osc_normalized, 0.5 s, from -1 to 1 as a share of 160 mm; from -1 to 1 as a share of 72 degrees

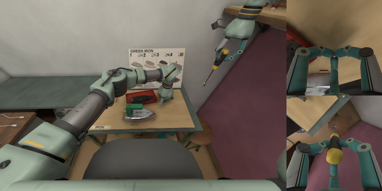R 559 -388 335, 0 0 -100, 34 -94 0, 25, tips 0 -19 145, 19 10 145, -19 10 146. L 518 -142 34, 1 0 -100, 2 -100 0, 6, tips 0 11 132, 10 -5 132, -10 -5 132. Base. Camera 106 -4 560, 67 0 -75, 0 -100 0

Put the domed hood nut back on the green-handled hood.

[0.000, 0.000, 0.000, 0.000, 0.000, 0.000, 0.86, 0.000, 0.000, 0.000, 0.000, 0.000, 0.000, 0.000, 0.000, 0.000, -0.320, 0.343, 0.278, 0.006, 0.003, -0.017, 1.00, 0.000, 0.000, 0.000, 0.000, 0.000, 0.000, 0.000, 0.000, 0.000, 0.000, 0.000, 0.000]
